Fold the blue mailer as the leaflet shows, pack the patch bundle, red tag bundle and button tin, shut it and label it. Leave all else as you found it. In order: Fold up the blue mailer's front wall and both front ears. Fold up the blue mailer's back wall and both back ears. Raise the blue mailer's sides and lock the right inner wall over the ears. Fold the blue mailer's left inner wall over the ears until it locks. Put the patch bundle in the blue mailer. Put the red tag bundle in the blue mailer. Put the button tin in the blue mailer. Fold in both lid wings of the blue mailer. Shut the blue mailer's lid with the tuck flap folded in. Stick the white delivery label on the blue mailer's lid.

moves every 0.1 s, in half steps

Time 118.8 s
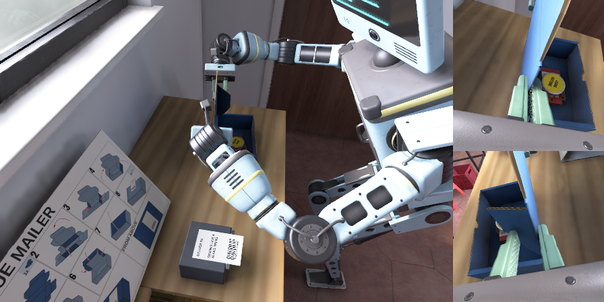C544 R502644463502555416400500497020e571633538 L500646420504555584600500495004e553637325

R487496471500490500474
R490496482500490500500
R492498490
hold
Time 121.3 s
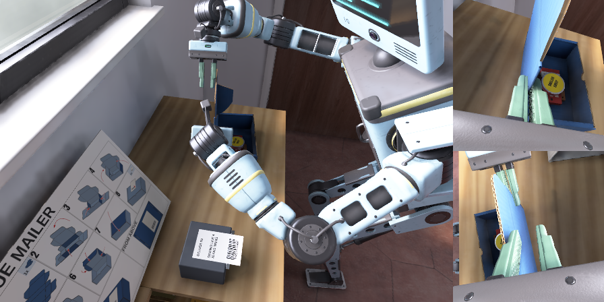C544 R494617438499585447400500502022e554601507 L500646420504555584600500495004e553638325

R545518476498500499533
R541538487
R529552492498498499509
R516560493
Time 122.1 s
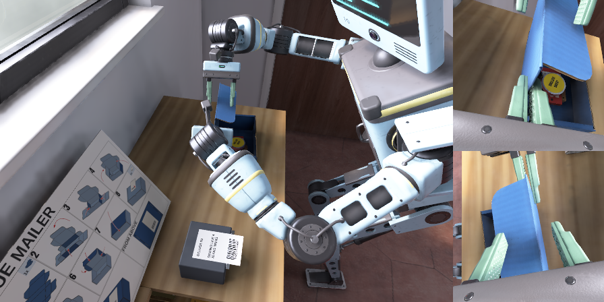C544 R504630435499585447400500501059e556610516 L501646420505555583600501494004e553637325

hold
hold
hold
hold
hold
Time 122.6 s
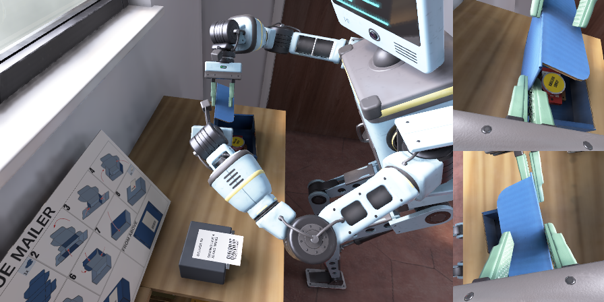C544 R505631435500585447400500501042e556610516 L500646420504555583600500495004e553637325

L505496503503502499520
L507494500503506499500
L507478474
L498464442500502500505
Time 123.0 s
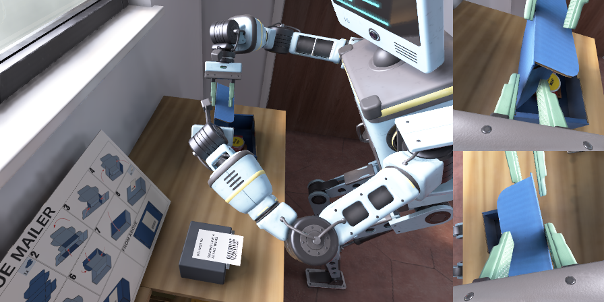C544 R505631435500585447400500501042e556610516 L501643416506554584600500493026e554637324

L492456425
L484462430500500500496
L463496454500498500500e499486495
L449536480500498500488e488500516
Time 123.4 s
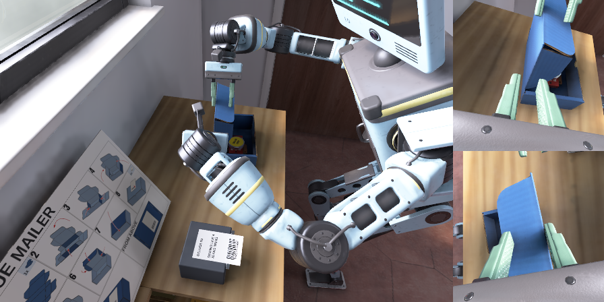C544 R505631435500585447400500501042e556610516 L495639404505554584600500494015e555633319

L464568506500496500500e496522518
L488584520500494500490e508538510
L502590527500492500500e513542506
L504586533500492500500e511540509
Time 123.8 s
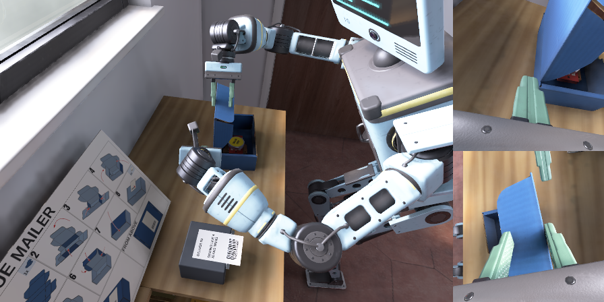C544 R505631435500585447400500501042e556610516 L493657408502554584600500498000e556639322

L502568546
L504554559
L504546566
L504542563
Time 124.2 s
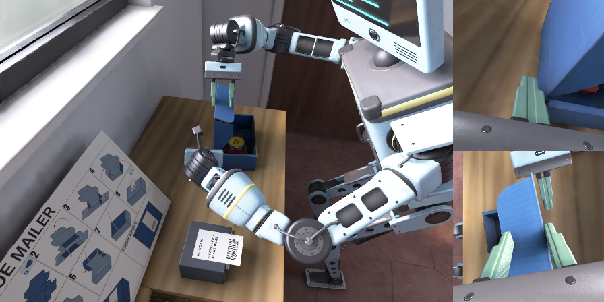C544 R505631435500585447400500501042e556610516 L494668421501554584600500499000e555646329

L502526539
hold
hold
hold
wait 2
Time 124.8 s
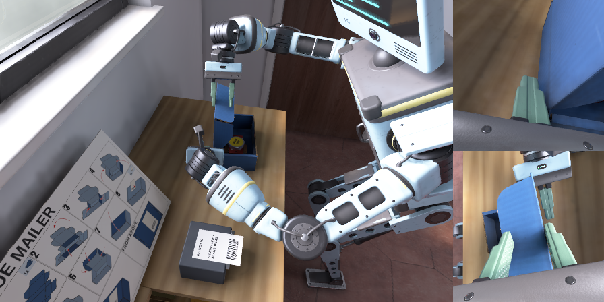C544 R505631435500585447400500501042e556610516 L494671424501554584600500499000e555648332

R521514504 L510500503
R542526507 L517500506
R551534508501500503500 L514500504
R549538504501500505500
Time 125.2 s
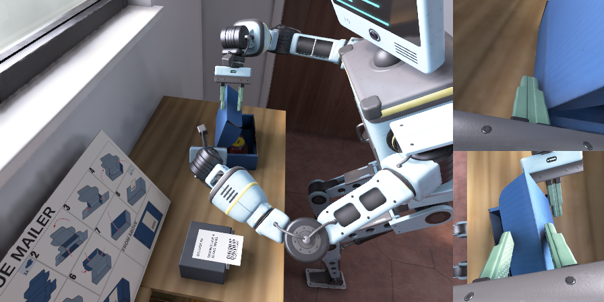C544 R514635435498584446400498501042e558614522 L497670425501554584600500499000e556648331

R541536502502500515500
R537534501502500524500
R532532501502500532500
R528532501501500533500
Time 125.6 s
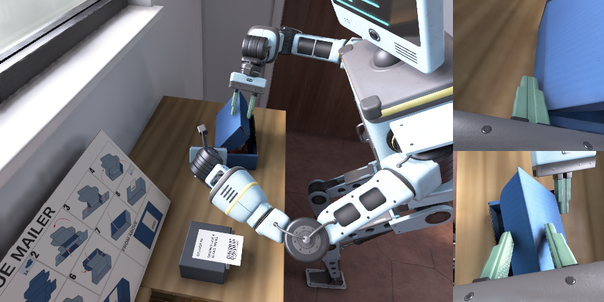C544 R521641435481583447402478502042e563617530 L497670425501554584600500499000e556648331

R525532501501500533500
R523534500502500532500
R522542502502500524500
R520550503500498516500
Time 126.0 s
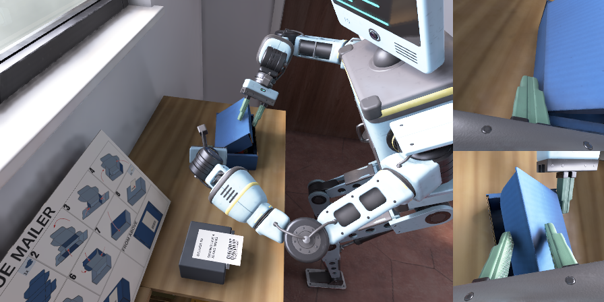C544 R526649436464577447409458502042e567622536 L497670425501554584600500499000e556648331

R516552505500498507500
R509546505501500503500
R503530502
hold
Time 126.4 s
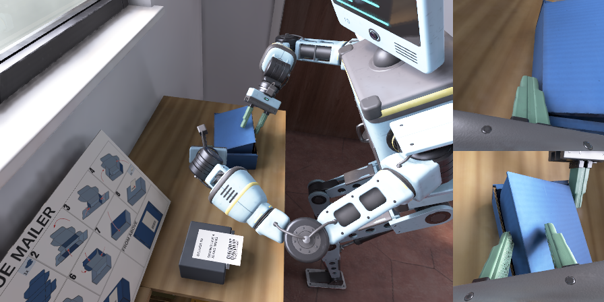C544 R528656436462576447410456501042e570627538 L497670425501554584600500499000e556648331

hold
hold
R500504500501500487510
R503504499501500472521e488486488
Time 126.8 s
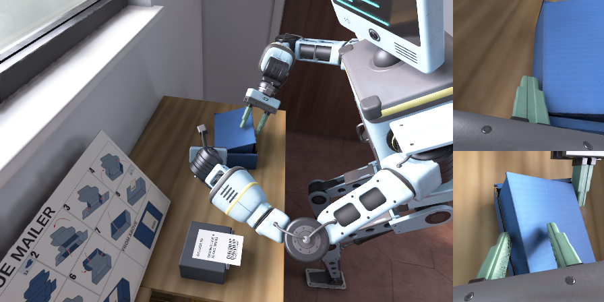C544 R529656436467578447408462501055e570627538 L497670425501554584600500499000e556648331

R505502496499500467500
R509502496500500469500
R510510499500500477500
R510522499501500487500
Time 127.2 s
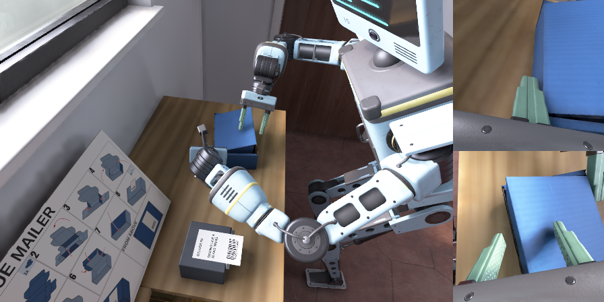C544 R530657435483583447402481502064e567625535 L497670425501554584600500499000e556648331

R507528500501500494500
R505528499499500497500
R503524499
R503520499
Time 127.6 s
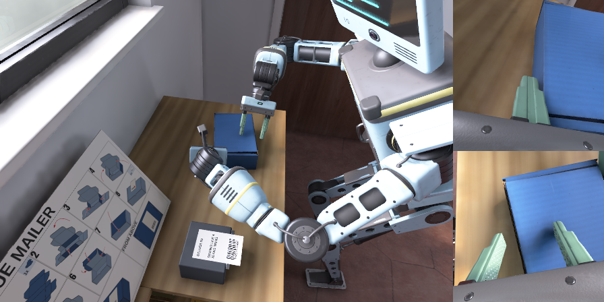C544 R531662435484583447402482502064e568628535 L497670425501554584600500499000e556648331

R503514499
R502506501501500498500
R500502500
hold
hold
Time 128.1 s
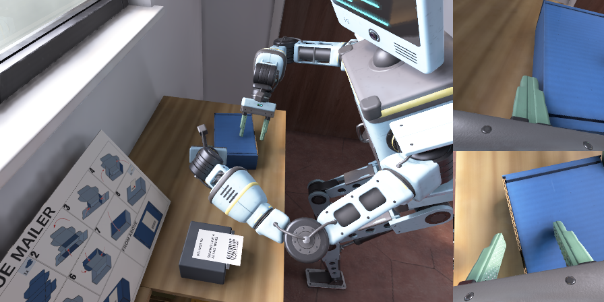C544 R531664435484583447402483502064e568629535 L497670425501554584600500499000e556648331

R501466514500500500482 L493482473
R499428528500500500464 L487460445500500500511
R498410534e507448523 L490438435e502464462
R499420532 L500428442500502500521e503460460
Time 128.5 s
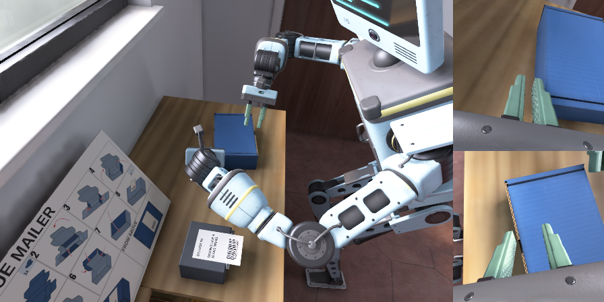C544 R531651440484583447402482502028e569622539 L495663416501554584600500499011e556644325

R499450521 L507416446e505460461
R500482507 L512418453e506464466
R500498500 L508448472
hold
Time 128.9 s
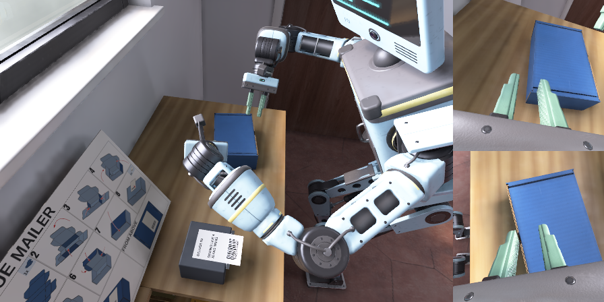C544 R532645443484583447402482502027e570619540 L496647406501554584600501499025e557637318

L500502500
hold
L500500500 B500500501
B497500510
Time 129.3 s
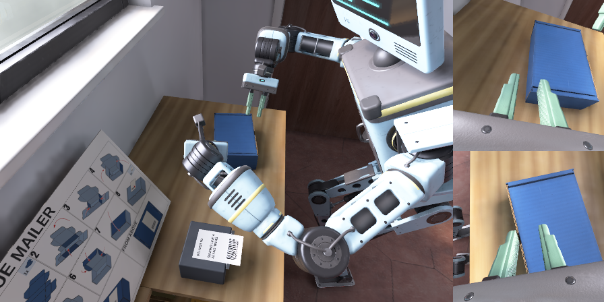C544 R532645443484583447402483502027e570619540 L496647406501554584600500498025e557637318

B493501527
B488501545
B484502556
B483502561
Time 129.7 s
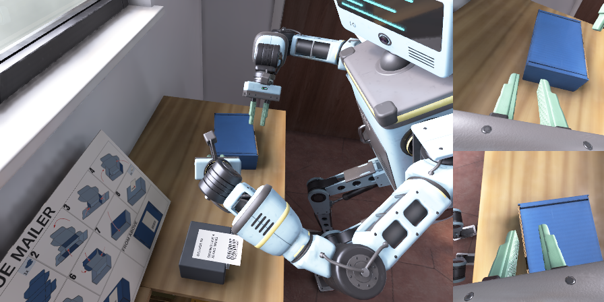C544 R535645428491583446402483490027e561619529 L504647387491554584599500510025e575637307

B484501557
B487501546
B491501530
hold
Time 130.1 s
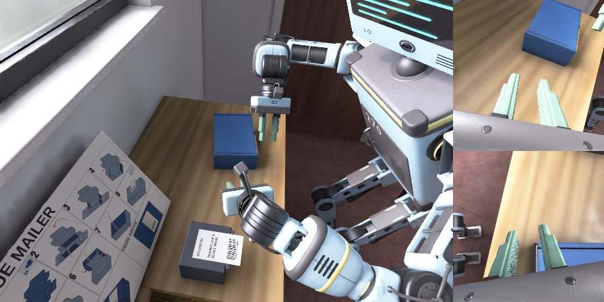C544 R541645411498584445405483476027e553619515 L517647366479554581597501524025e598637297

hold
hold
hold
hold
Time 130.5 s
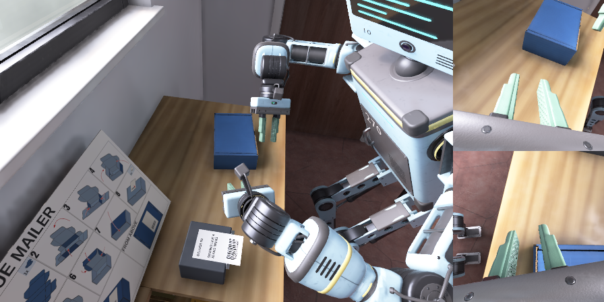C544 R541645411499584445404483476027e553619515 L516647366479554581597500524025e598637297

hold
hold
R461498533506508509500 L507498474492498525500
R425496565516518517500 L513494447484496553500
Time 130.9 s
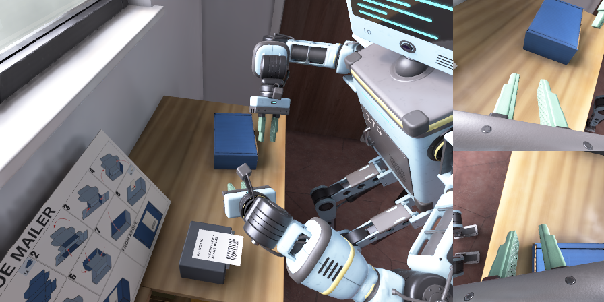C544 R538645413495584447404481478027e553618516 L517647364475554580597508525025e601637295

R413492578518522520500 L518492436480494563500
R411492577518522520500 L517492438479494562500
R408494578518520520500 L517498438479494562500e588498455
R410494579518520520500 L517506438477494561500
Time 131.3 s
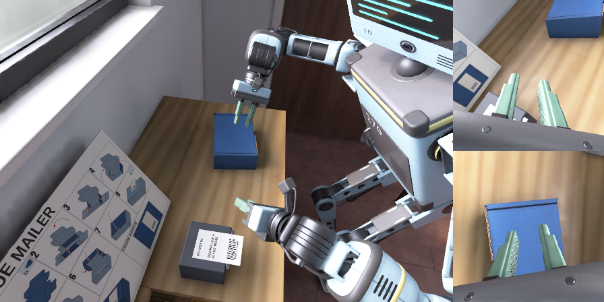C544 R518643430475588461406469490027e556614523 L521646350447548570580555523025e619638285

R413492578518522520500e510480518 L518516436475492557500
R419492572517520518500e507480511 L518524436470490557500
R450494544510512511500 L518538436467490555500
R483500516 L516546439466488552500
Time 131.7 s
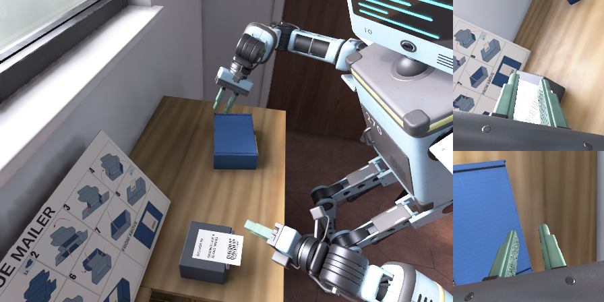C544 R503642444460588474409458498027e558611526 L525651336425534557548587511025e638637279

L514546446468488544500
L514540454473490537500
L511534462477492533500
L507524474485494521500
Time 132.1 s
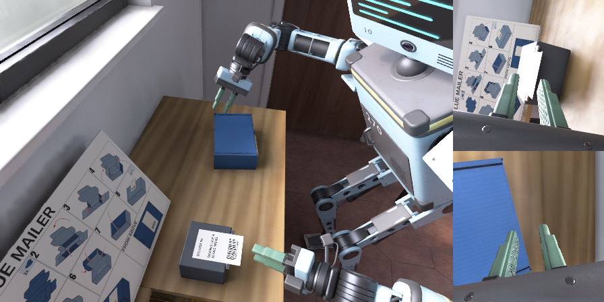C544 R503642445460588475409458498027e558611526 L528660326413521545520598494025e649639279

hold
L499500497
hold
hold
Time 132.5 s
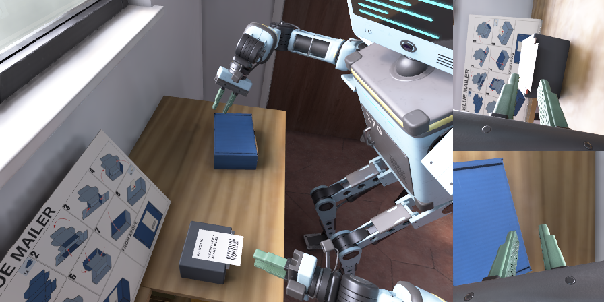C544 R503642445460588475409458498027e558611526 L528661325412519544517598492025e650641280

L489504507
L475508515
L469508516e462492498
L469508516e462496500
